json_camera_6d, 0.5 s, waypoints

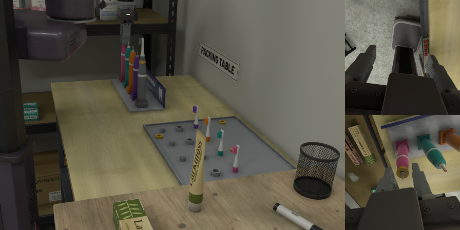R -183 -290 1615, -6 92 40, 27 40 -88, 35. L -549 -371 1378, -5 92 39, 100 6 -3, 94. Base. Camera 549, 5 -92 -39
{"right": {"position": [-0.183, -0.290, 1.615], "rotation": [0.961, -0.055, 0.271, 0.270, 0.396, -0.878], "gripper": 0.035}, "left": {"position": [-0.549, -0.371, 1.378], "rotation": [0.048, -0.386, 0.921, 0.998, 0.063, -0.025], "gripper": 0.094}, "base": [0.000, 0.000, 0.000]}

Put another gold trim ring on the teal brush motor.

{"right": {"position": [-0.167, -0.329, 1.575], "rotation": [0.959, -0.059, 0.278, 0.278, 0.396, -0.875], "gripper": 0.035}, "left": {"position": [-0.549, -0.371, 1.377], "rotation": [0.048, -0.387, 0.921, 0.998, 0.064, -0.025], "gripper": 0.094}, "base": [0.000, 0.000, 0.000]}
